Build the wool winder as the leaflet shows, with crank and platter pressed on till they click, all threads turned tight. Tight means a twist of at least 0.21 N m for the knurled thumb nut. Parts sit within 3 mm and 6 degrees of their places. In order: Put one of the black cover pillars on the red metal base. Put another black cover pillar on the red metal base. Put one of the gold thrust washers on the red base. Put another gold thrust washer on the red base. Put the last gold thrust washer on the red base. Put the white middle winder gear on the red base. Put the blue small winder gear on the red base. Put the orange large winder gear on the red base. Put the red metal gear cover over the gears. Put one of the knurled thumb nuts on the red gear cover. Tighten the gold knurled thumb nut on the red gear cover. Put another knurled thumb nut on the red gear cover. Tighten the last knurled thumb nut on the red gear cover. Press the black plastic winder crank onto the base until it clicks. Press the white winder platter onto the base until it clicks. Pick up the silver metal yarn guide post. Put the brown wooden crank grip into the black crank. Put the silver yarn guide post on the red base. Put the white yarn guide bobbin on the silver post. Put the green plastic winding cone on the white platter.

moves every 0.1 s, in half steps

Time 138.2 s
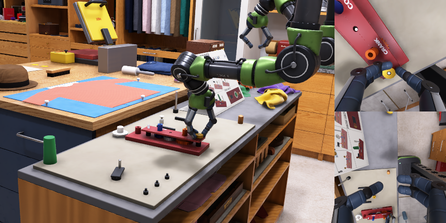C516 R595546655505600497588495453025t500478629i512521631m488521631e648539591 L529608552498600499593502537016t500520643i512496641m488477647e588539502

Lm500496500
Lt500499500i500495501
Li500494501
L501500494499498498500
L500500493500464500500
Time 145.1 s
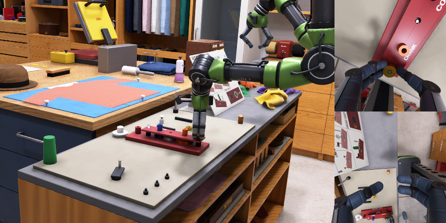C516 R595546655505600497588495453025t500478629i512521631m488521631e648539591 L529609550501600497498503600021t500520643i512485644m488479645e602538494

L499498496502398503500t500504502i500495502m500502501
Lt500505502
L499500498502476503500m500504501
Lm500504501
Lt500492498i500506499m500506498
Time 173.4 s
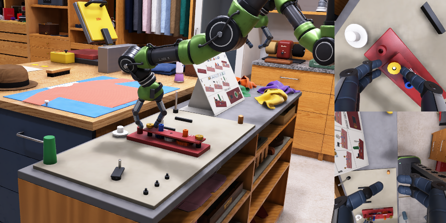C516 R595546655504600497588495453025t500478629i512521631m488521631e648539590 L486608569497600499598503519037t500528646i512474647m488474647e542524527

L475500469
L465498480t500497499
L458498494t500496499
L460498512t500495499
L464498529t500494499
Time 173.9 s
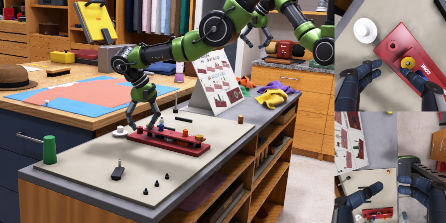C516 R595546655504600498588495453025t500478629i512521631m488521631e648539590 L480608565497600499598503519038t500529646i512474647m488474647e536520527

L478498543t500494499
L493496555
L518500546t500501501
L535500535t500504502
L544500516t500506502
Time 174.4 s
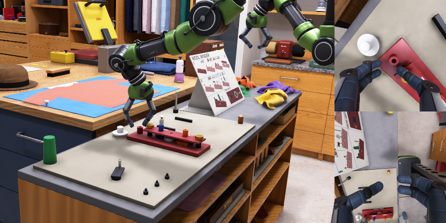C516 R594546655505600497588495453025t500478629i512521631m488521631e648539590 L478608574497600499598504519029t500521644i512474647m488474647e532514533

L547498498t500507502
L544500480t500508501
L537500469t500507501
L525502457t500505500
L506500455
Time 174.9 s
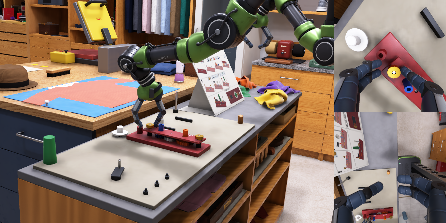C516 R595546655504600497588495453025t500478629i512521631m488521631e648539590 L486608571496600499598504520039t500530646i512474647m488474647e542523528

L488500460t500499500
L475500469t500498500
L466500482t500496500
L462498496t500496499
L462500511t500494499
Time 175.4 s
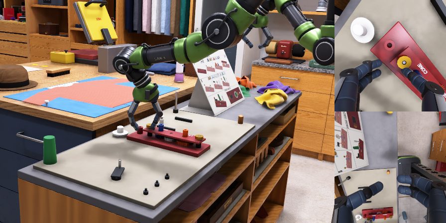C516 R595546655504600497588495453025t500478629i512521631m488521631e648539590 L482608565497600499598503519041t500532646i512474647m488474647e538521527

L464500529t500493499
L474500544t500492499
L486498555t500492499
L499492546500496500500
L505486523501492497500t500502500
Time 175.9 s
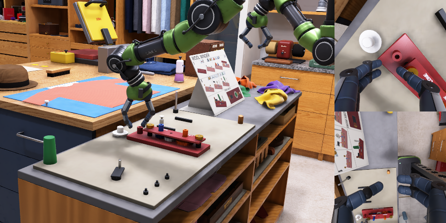C516 R594546655505600498588495453025t500478629i512521631m488521631e648539591 L476608571497600499598503519030t500521644i512474647m488474647e529512533

L513480501501466497500t500504501
L521480481502436499500t500504501
L532484472500410500500t500504501
L541490478501388502500
L551498490502370499500
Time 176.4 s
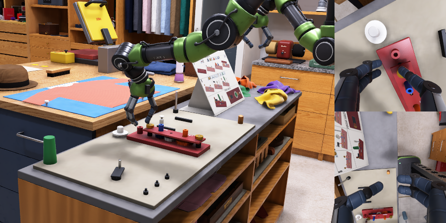C516 R595546655504600498588495453025t500478629i512521631m488521631e648539590 L480605570498600498580503559035t500526645i512474647m488474647e542524524

L546504508503360501500
L539510515503354501500
L525518512503352501500t500502500
L512520507503360501500t500499500i500501500m500502500
L504516502504394502500t500495499i500503499m500504499
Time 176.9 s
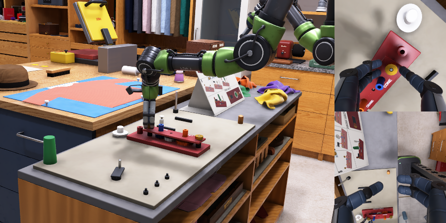C516 R595546655505600497588495453025t500478629i512521631m488521631e648539590 L487607571501600497492503600036t500527645i512474647m488474647e563535515

L501508502504434502500t500499500i500501500m500501500
L500502500502468503500t500496499i500503499m500504499
Lt500501500i500500501m500499500
Lm500499500
hold
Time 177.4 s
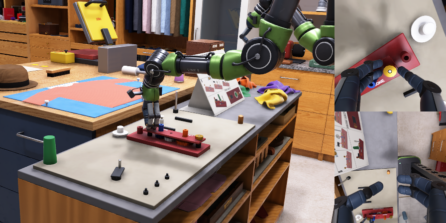C516 R595546655505600497588495453025t500478629i512521631m488521631e648539590 L487608571501600499464501593031t500524645i512476647m488476646e567536514

hold
L502500499
L501500502t500497500i500505499m500504500
Lt500496500i500506499m500505500
hold
Lt500496500i500505500m500505500
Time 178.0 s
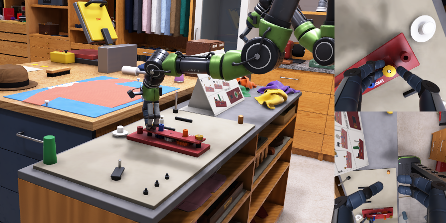C516 R595546655505600497588495453025t500478629i512521631m488521631e648539590 L487608572500600499464502593024t500521645i512481646m488480646e567536514

Lt500496500m500504500
Lt500496500m500499500
Lt500491497i500506498m500508498
Lt500481492i500514494m500516494
L502500499500506500500t500482491i500514494m500517493
L502498499500540500500t500484494i500511496m500515495
L503498501500578500500t500486494i500510497
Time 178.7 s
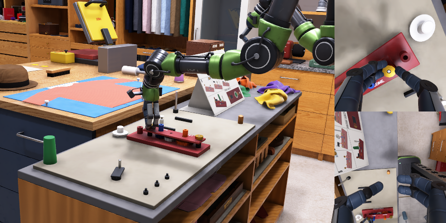C516 R595546655505600497588495453025t500478629i512521631m488521631e648539590 L487609572500600498469502595017t500518644i512485645m488482646e566536514

L503498501500608500500t500482492i500512495m500517494
L504498502500622500500t500479491i500514495m500519493
L504498502502628499500t500482493i500512496m500517494
L504498502501628497500t500481492i500513495m500518493
L504498502501628497500t500479490i500515494m500520492
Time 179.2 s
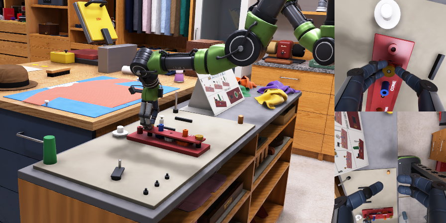C516 R595546655504600497588495453025t500478629i512521631m488521631e648539590 L487609572498600498549502587016t500517644i512486646m488482646e554531519

L504498502501628497500t500480491i500514494
L506498501501630497500m500519493
L504498499499630498500t500481492i500513495
L504498499500628500500
L504498499499622498500
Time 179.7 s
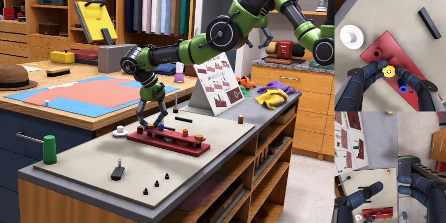C516 R595546655504600498588495453025t500478629i512521631m488521631e648539590 L488609572498600500599502515016t500517644i512487645m488482646e542523529

L504498499499588498500
L503498501499550498500
Li500511495m500517493
Lt500482492
hold
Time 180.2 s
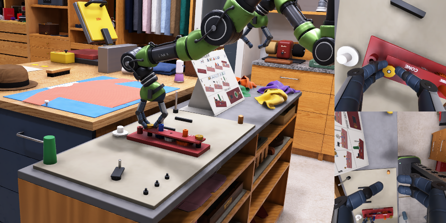C516 R594546655505600498588495453025t500478629i512521631m488521631e648539590 L488609572498600500597502477016t500517644i512487645m488482646e540520533

Lm500518493
Lt500490497i500506498m500509497
Lt500500501i500500501m500501500
Lt500502500i500499500m500499500
Lt500503500i500498500m500498500
Lt500503499i500497499m500497499
Lt500503500i500496500m500497500
Lt500503500i500497500m500497500
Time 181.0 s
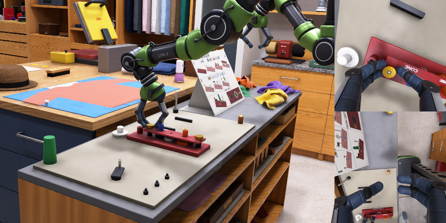C516 R595546655505600497588495453025t500478629i512521631m488521631e648539590 L488609573499600500597501476024t500521644i512483646m488478646e539520533

hold
L501498497500478500500m500499500
L498500497500440500500m500501500
L498500497501404502500m500501500
L498500497501382502500
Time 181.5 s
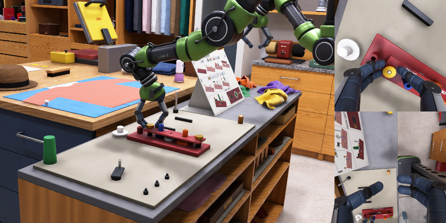C516 R595546655504600497588495453025t500478629i512521631m488521631e648539590 L488609573498600500600502502027t500523644i512481646m488477646e540521531

L499500496502376499500t500499500
L498500497502372499500
L498500497502372499500
L499500496501372502500
L501500497501372502500
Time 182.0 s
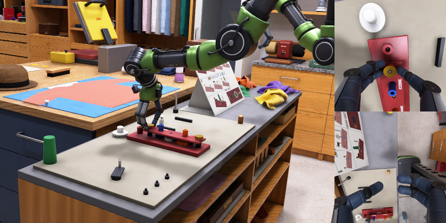C516 R595546655505600497588495453025t500478629i512521631m488521631e648539590 L487609572499600498561502580026t500522644i512481646m488477646e551530521

L502500496501372502500
L501500494501372502500t500501500
L501500494501372502500
L499500496502396503500t500498501i500503500m500504500
L499498498502434503500i500503501
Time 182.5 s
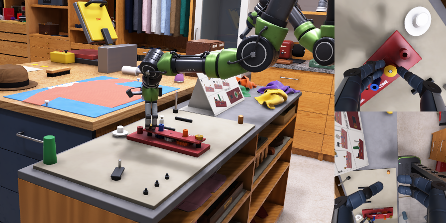C516 R595546655505600497588495453025t500478629i512521631m488521631e648539590 L487609571502600498476503597026t500522644i512482646m488478646e565536515

L500498500m500504500
Lt500502500m500504500
Lt500495499i500503499m500504499
Lt500486495i500510496m500511496
Lt500479491i500515493m500517493
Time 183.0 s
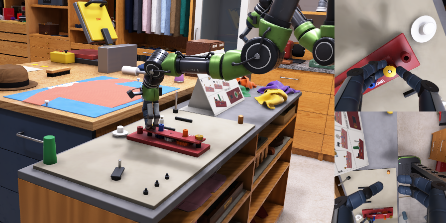C516 R595546655505600497588495453025t500478629i512521631m488521631e648539591 L487608571501600498464502593018t500519645i512486646m488481646e567536514

Lt500483492i500512495m500515494
L502498499500522500500t500484493i500510496
L502498499500560500500
L503498501500596500500
L503498501500616500500t500483492i500512495m500516494
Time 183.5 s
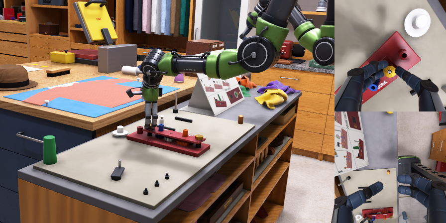C516 R595546655504600497588495453025t500478629i512521631m488521631e648539590 L487609572500600498489502599016t500518644i512487645m488482646e563535515

L504498502502626499500t500480491i500514494m500518493
L506498501502628499500t500477489i500516493m500520492
L506498501501630497500t500476488i500517492m500521491
L509498499501628497500t500476488i500513494m500523490
L511498498501628497500t500479491i500505498m500521492
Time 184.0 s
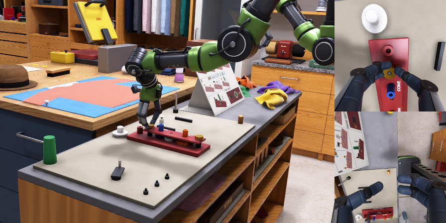C516 R594546655505600497588495453025t500478629i512521631m488521631e648539590 L486609573498600498570503571011t500516643i512494642m488482646e549529522

L511496495501630497500t500480491i500504499m500520492
L510498493499630498500
L509498492498630497500t500481492i500504499m500520493
L508498490498608497500t500482492m500521492
L507498486496570498500t500485494i500504498m500519493
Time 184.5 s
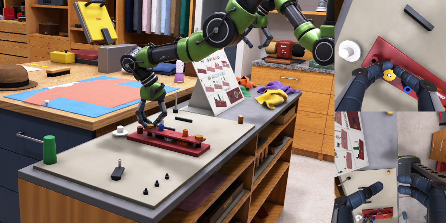C516 R595546656504600497588495453025t500478629i512521631m488521631e648539590 L488609575497600501600503491008t500514643i512497642m488481646e540521532

Lt500489495i500501499m500516494
Lt500492497i500499500m500515495
Lt500493498i500496502m500514496
Lt500494498m500514496
Lt500494498i500498501m500513496
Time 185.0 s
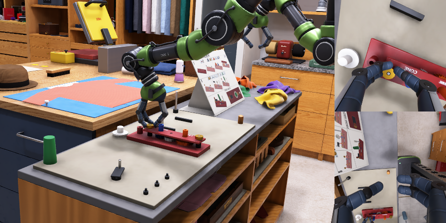C516 R595546655504600497588495453025t500478629i512521631m488521631e648539590 L489608573498600501597502476010t500515644i512497642m488479647e540520533

Lt500498499i500500499m500505498
Lt500501500m500499500
Lt500502500i500499500m500498500
Lt500503500i500497501m500497500
Lt500504500i500495501m500496500
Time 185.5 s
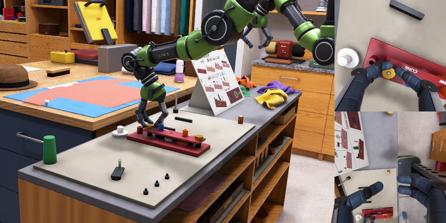C516 R595546655504600497588495453025t500478629i512521631m488521631e648539590 L489608573498600501597502476014t500518644i512496641m488477647e540520533

Lt500506501i500483504
Li500478504m500500499
Li500476505m500501500
Lt500502501i500481503
L501498497500492500500t500502501i500496501m500501500
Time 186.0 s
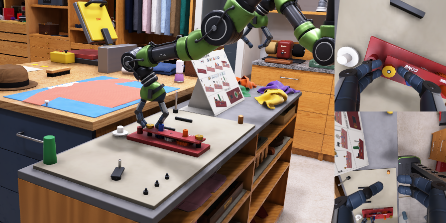C516 R594546655505600497588495453025t500478629i512521631m488521631e648539590 L488609572498600500597502476033t500523645i512472647m488475647e540520533

L499500496500454500500t500502501i500504500
L497500492500412500500t500503501
L497500492500380500500
L498500494500372500500t500497501i500504500m500504500
L499500496502404499500t500495500i500505500m500505500
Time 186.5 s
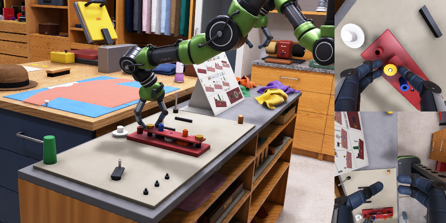C516 R595546655504600497588495453025t500478629i512521631m488521631e648539590 L487608571498600499595502532032t500525646i512475647m488477647e543524527

Lt500495500i500505500m500505500
L502502499503478501500t500494500i500505500m500505500
Lt500499500i500505500m500504500
Lt500493498i500504499m500504499
Lt500485493i500510496m500510496
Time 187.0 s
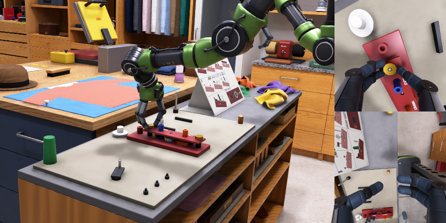C516 R595546655504600497588495453025t500478629i512521631m488521631e648539590 L488608571499600499585501553021t500521646i512482647m488482647e546527524

Lt500479490i500513494m500514494
L499500498498508501500i500513495
L499498498499544503500t500477489i500515493m500516493
L502498499499588503500t500475488i500518493m500519492
L502498499501620502500i500518492
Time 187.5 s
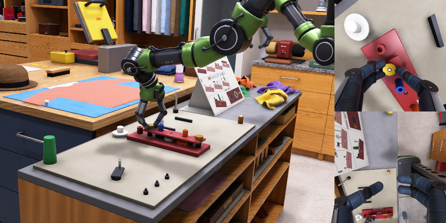C516 R595546655504600497588495453025t500478629i512521631m488521631e648539590 L488609571498600499593502536017t500518644i512483646m488485645e545525526

L503498501500630500500t500475488i500520492
L502498503499598498500i500522491m500514494
hold
L503496505499524498500i500524490
hold
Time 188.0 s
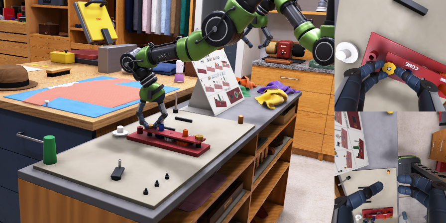C516 R594546655505600498588495453025t500478629i512521631m488521631e648539590 L488609570499600500598501479014t500516643i512481646m488489644e540521532

Lt500477489m500511495
hold
Lt500489496i500513496m500505498
Lt500501500i500501500m500501500
Lt500502500i500499500m500498500
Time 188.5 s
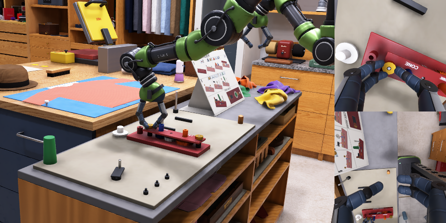C516 R594546655505600498588495453025t500478629i512521631m488521631e648539590 L488609570499600499598501478016t500517644i512480646m488488645e540520532

Lt500502500i500498500m500497500
Lt500503500i500496500m500496500
Li500497500
Lt500503500i500499500
Lt500503500
Lm500499499
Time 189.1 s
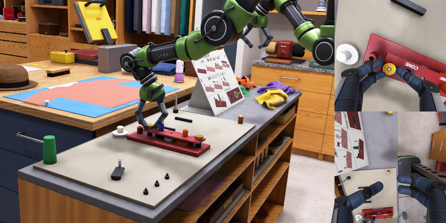C516 R595546655505600498588495453025t500478629i512521631m488521631e648539590 L488609571499600500597501477022t500520643i512477647m488484645e540520532

Lt500503500
L504496502504500507500
L506490501511498517500
L506476498515494526500t500508502i500497500m500493501
L508458497519492533500t500506502m500491501
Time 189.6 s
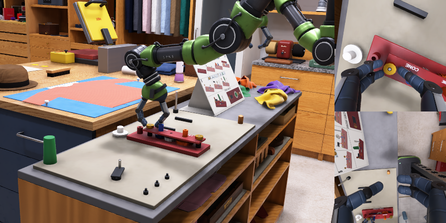C516 R595546655505600497588495453025t500478629i512521631m488521631e648539590 L488607571489599505597511479031t500525644i512476647m488479645e546525529

L506438491522482533500i500497500m500491502
L506424479524468529500i500498500m500495501
L502422463522450519500m500499501
L498432446519432504500
L495446431514418488500
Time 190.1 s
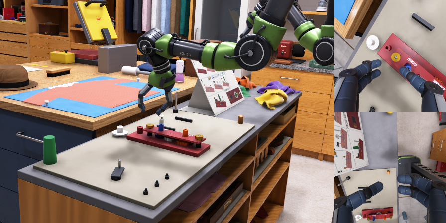C516 R595546655504600497588495453025t500478629i512521631m488521631e648539590 L488592565472595513596527512038t500528645i512473647m488473647e562535516

L493458421511410476500
L489466411506406470500
L489474404502406463500
L487478401499404462500
L485482397497404466500
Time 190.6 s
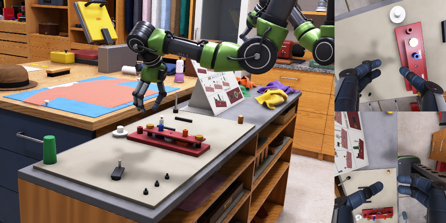C516 R595546655504600497588495453025t500478629i512521631m488521631e648539590 L486586547490599502570506571038t500528645i512473647m488473647e562536510

L483486398497402473500
L484490403499400484500
L483494408500398493500
L482498411499398498500
L480502412498398501500
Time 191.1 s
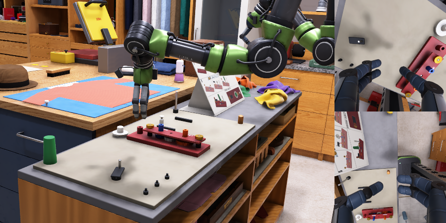C516 R595546655504600497588495453025t500478629i512521631m488521631e648539590 L482585527500600498506502600038t500528645i512473647m488473647e566537504

L476506413498398501500
L474512414498398501500
L470516414498398501500
L470524414498396501500
L467528414499396503500
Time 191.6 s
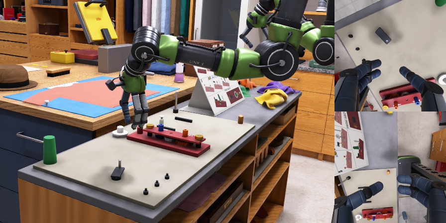C516 R594546655505600497588495453025t500478629i512521631m488521631e648539591 L476588509502600499437502578038t500528645i512473647m488473647e571538501

L467538414499396503500
L465550415498398501500
L467566421498406501500
L470584433497420502500
L478592452497442502500
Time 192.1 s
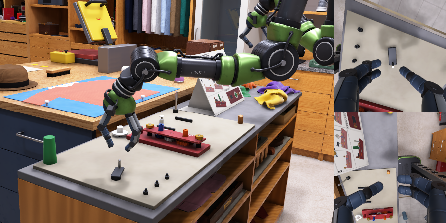C516 R595546655505600498588495453025t500478629i512521631m488521631e648539591 L469601493503600501402503522038t500528645i512473647m488473647e571538500

L488592472497466502500
L497574488
L502546496
hold
hold
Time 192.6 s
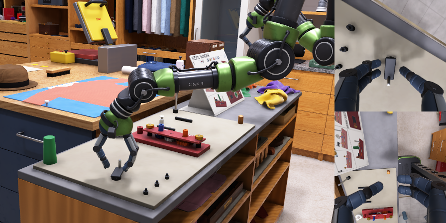C516 R594546655505600498588495453025t500478629i512521631m488521631e648539590 L468613491502600500401502511038t500528645i512473647m488473647e568537499

hold
L503500501500500500500
hold
L502504499
L502510499
L502516499
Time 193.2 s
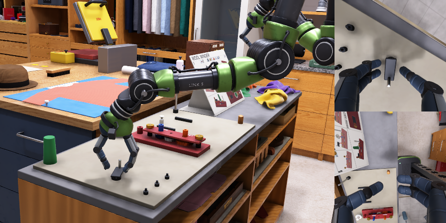C516 R594546655505600498588495453025t500478629i512521631m488521631e648539591 L468614491502600500401502511038t500528645i512473647m488473647e567537499

L503520501
L503522501
L503520501
L500514500
L500510500
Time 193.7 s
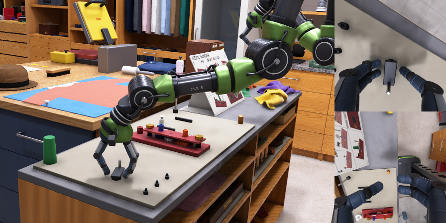C516 R594546655505600498588495453025t500478629i512521631m488521631e648539591 L468618491502600500401502511038t500528645i512473647m488473647e566537499

hold
L503502501
hold
Lt500497500i500504500m500504500
Lt500496500i500505500m500505500
Lt500496500i500505500m500505500
